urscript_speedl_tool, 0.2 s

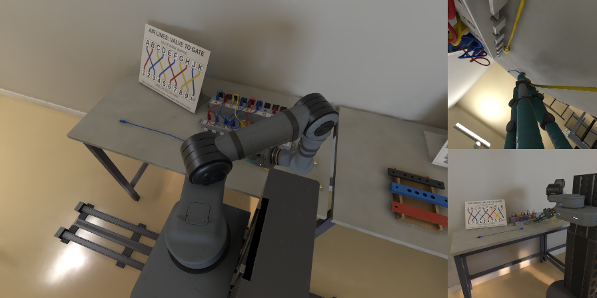R 24 747 529, -80 39 45, 34 92 -19, 18. Base. Camera 796, 0 82 57, 100 0 0

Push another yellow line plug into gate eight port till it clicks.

speedl(in_tool([-0.002, -0.012, -0.006, 0.00, 0.00, 0.00]), a=5)
rq_move(255)
set_base([0.000, 0.000, 0.00])
